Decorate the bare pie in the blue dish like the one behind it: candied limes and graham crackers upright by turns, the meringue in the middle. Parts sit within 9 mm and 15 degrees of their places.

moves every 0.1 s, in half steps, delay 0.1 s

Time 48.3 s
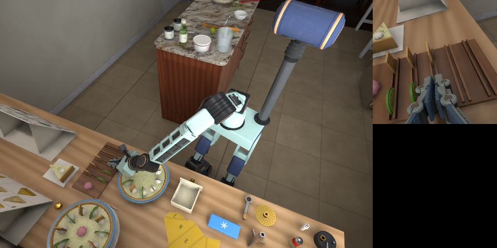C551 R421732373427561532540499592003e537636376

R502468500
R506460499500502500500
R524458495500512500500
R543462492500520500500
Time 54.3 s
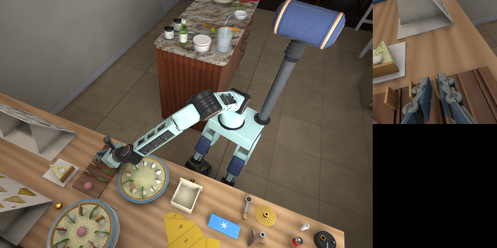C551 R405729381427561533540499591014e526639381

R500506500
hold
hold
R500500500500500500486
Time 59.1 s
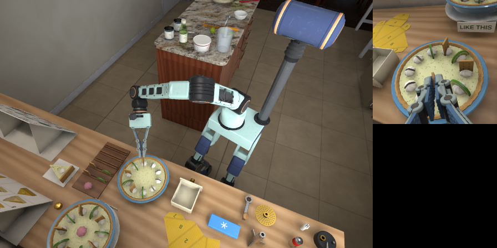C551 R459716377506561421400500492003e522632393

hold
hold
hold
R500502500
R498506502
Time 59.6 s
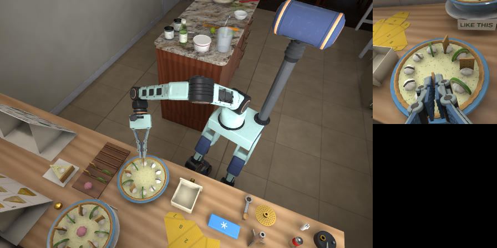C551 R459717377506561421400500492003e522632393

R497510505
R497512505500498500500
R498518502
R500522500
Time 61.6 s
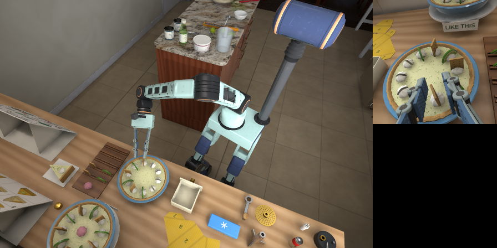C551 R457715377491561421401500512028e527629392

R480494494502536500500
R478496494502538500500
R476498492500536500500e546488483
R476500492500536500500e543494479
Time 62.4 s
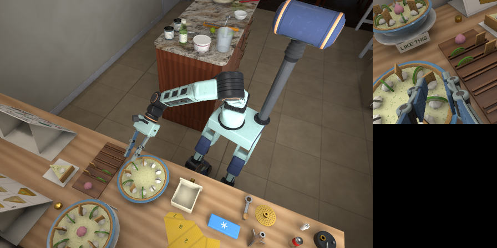C551 R447714374451561438422500562028e546622387

R476506490500536500500e541510472
R476508492500536500500e541514468
R478508490500538500500e539516468
R478506490500538500500
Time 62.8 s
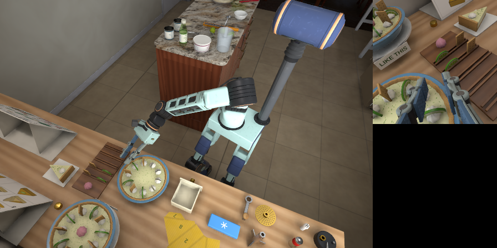C551 R442715372436562454442500582028e555623382

R475508489502536500500
R475508489502536502500
R476508490500536502500
R476508490500536500500
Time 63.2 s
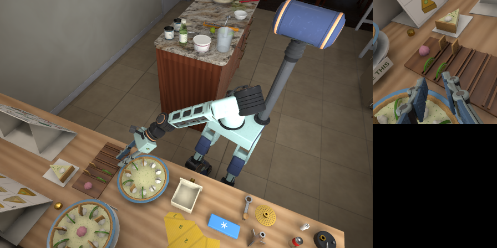C551 R436717369426562474467500594028e561626376

R474510491500536500500
R476510490500536500500
R476510490500538500500
R474508491500536500500
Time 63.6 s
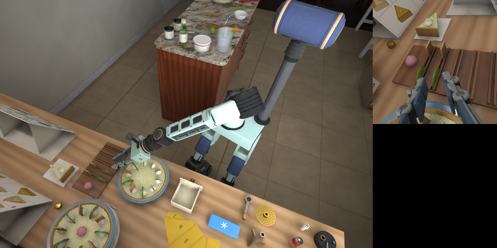C551 R431719367421562496494500600028e560628375

R471508489500536500500
R474508491502536500500
R476508492502532500500
R476508492500528500500
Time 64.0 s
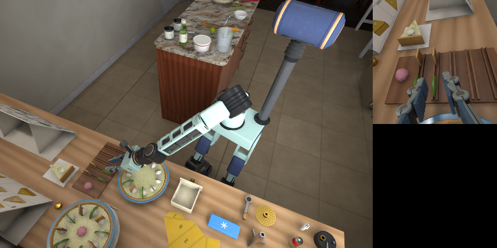C551 R425721365423562518522500598028e549629377

R478508494500524500500
R481508496500520500500
R483508495500512500500
R485508497500506500500
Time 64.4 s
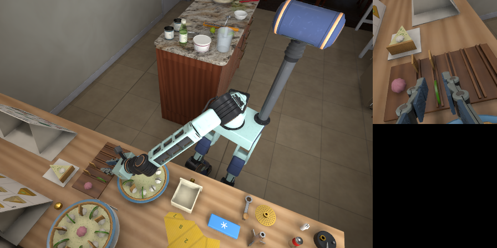C551 R421723363428562531539500592028e542636374

hold
hold
hold
hold
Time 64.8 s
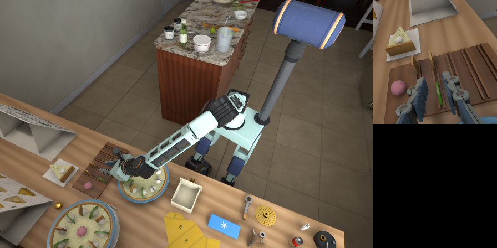C551 R419723363428562532540500591028e539638373

R494510501500500500494
R490520502500500500486
R490530502
R496534501
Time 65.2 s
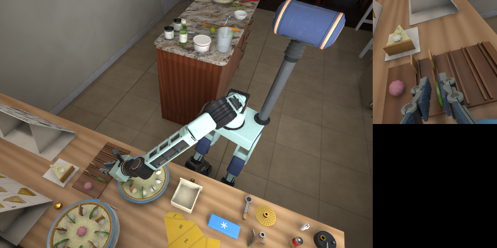C551 R418726363428562532540500591014e538639373

R498530502
R500522502
R500512500
R500506498
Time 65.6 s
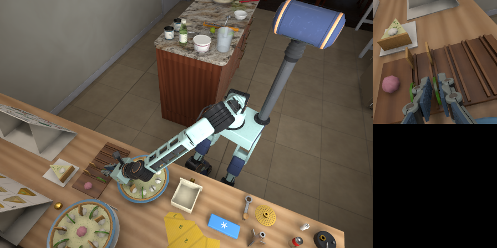C551 R417732364428562532540499592014e537643371

hold
hold
R502500500500500500486
hold
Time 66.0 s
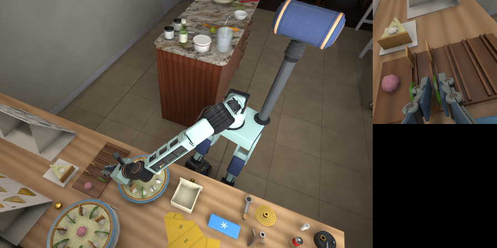C551 R417733364428562532540500592014e537644371

hold
hold
R500498500
R500488500
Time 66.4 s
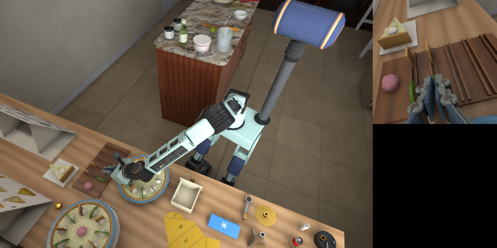C551 R418733363428562532540500592003e537644371

R500476500
R500460502500498500500
R504448501500496500500
R517448505500486500500
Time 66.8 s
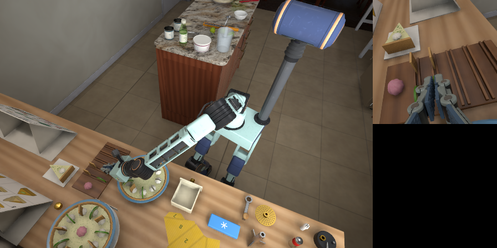C551 R418726364428562531539499592003e538640373

R530456506502474502500
R538464509500466502500
R542472508500464500500
R547480509500464498500
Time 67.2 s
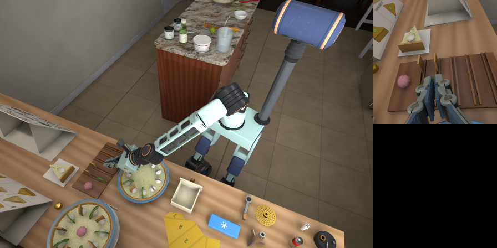C551 R424717365422561515519500598003e547628379

R549484511500464500500
R549488511502464500500
R551492510502464498500
R549492511500464498500
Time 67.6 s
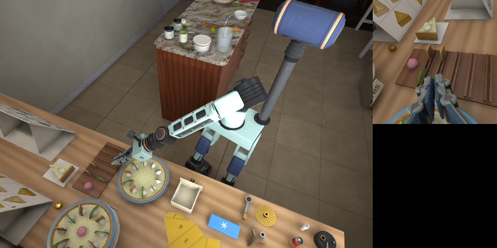C551 R435713367421561493491499600003e562622380

R547490509500462500500
R547490509498462502500
R547494509498462500500
R549496509500462500500
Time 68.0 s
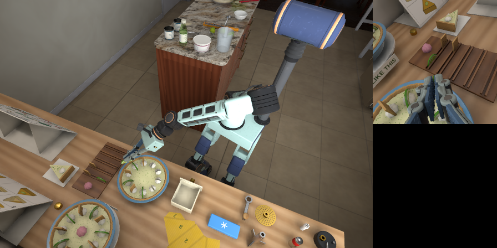C551 R446712370427561471463500593003e572625376

R547498509500464500500
R547500509500462500500
R547502509500462498500
R547504509500462498500
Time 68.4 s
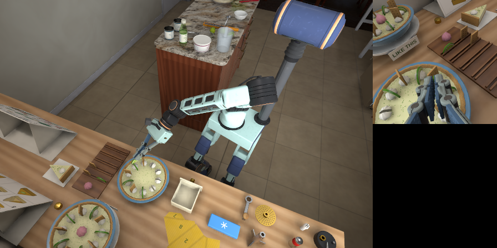C551 R457711372438561451438499579003e571621381

R545506510500462498500
R542512508500464498500e459492518
R540516506500468500500
R531524504500478500500
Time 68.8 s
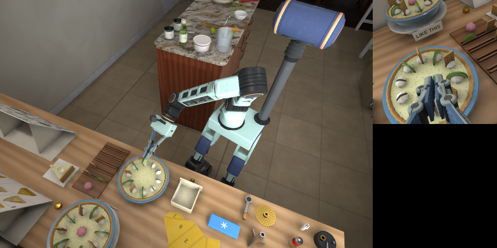C551 R467713374453562437419500559003e563617387

R519532504500488498500
R509530502
R502522502500498500500
R500510500
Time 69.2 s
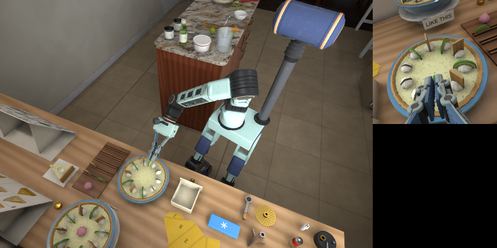C551 R471719374459562433415500552003e557619387

hold
R500500500
hold
hold
R502506500
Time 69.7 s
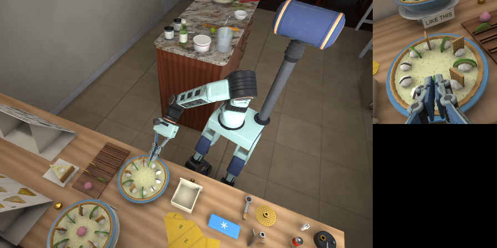C551 R471720374459562433414500552003e555619386

R502512498502500502500
R502518498
R502520500
R500520502
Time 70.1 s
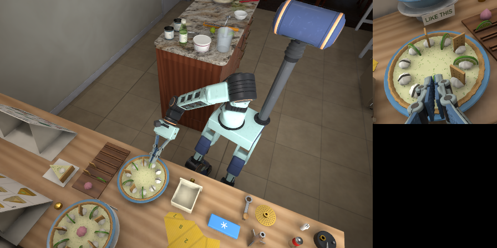C551 R472723374459562433414499552003e555621384

R500516500
R500510500
R500504500500500500510
R500502500500500500508
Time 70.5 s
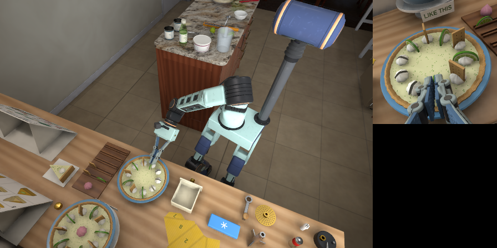C551 R472726374459562433414499552003e552623383

hold
hold
R500498500
R500490500e508496500
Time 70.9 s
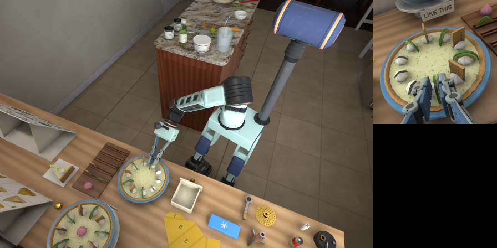C551 R471726374459562433414499552014e552623383

R500478500e518488507
R496464499500506500500e532478516
R487456498500512500500e545472522
R475454499500520500500e551476519
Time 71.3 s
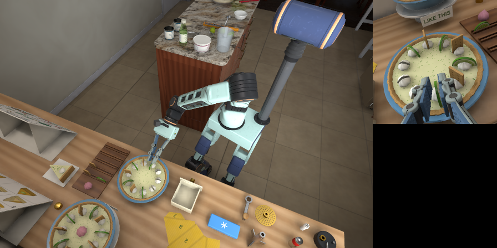C551 R471720374457562434416499554014e556620384

R463460499500526500514e548488507
R451470497500532500500
R442480497500536500500
R438490498500536500500
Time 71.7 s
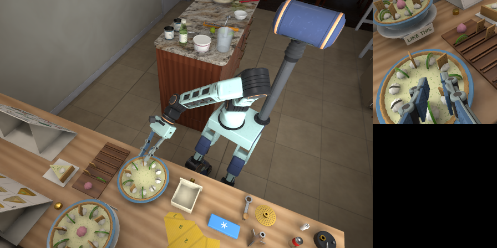C551 R462712374444562445429499571028e566617386

R438496498498536500500
R438502496498536502500
R440506495500536502500e503534461
R440508497500538500500e497534464
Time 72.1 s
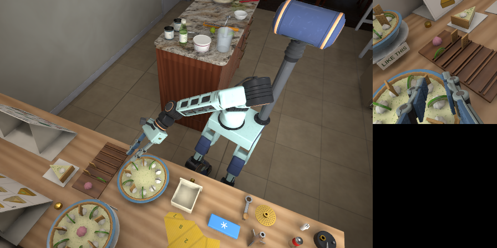C551 R448712373431562461451500587028e568621381

R440510497500538500500
R440512497500536502500
R440516497500536500500
R442518497502536500500
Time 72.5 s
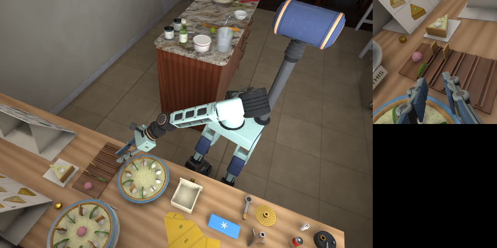C551 R435714372423561482477500597028e565627374

R443518499502536500500
R444516497500534502500e415474553
R442510495498534502500e413490547
R444510495498534500500
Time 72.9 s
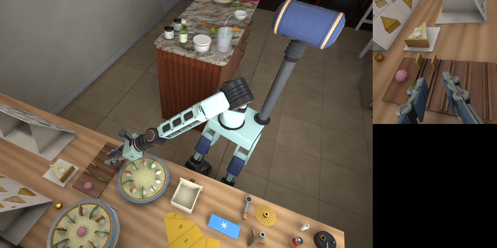C551 R422717372421561503504500600028e551624381

R446516496500534500500
R449516498500532500500
R454518495500528500500
R459514498500524500500
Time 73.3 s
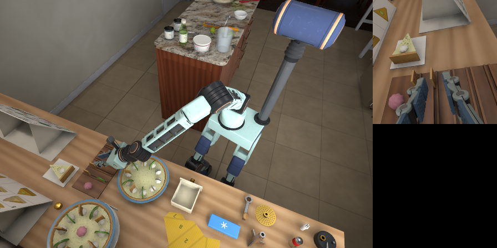C551 R410720371424561523529500596028e535631383

R463512499500518500500
R471508499500510502500
R480506500
R490502500
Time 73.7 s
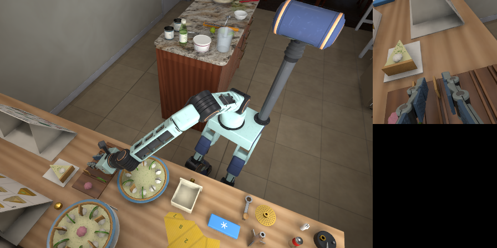C551 R403723370428561532540500591028e525640381

R496500501500500500500
hold
hold
R496508503500500500494
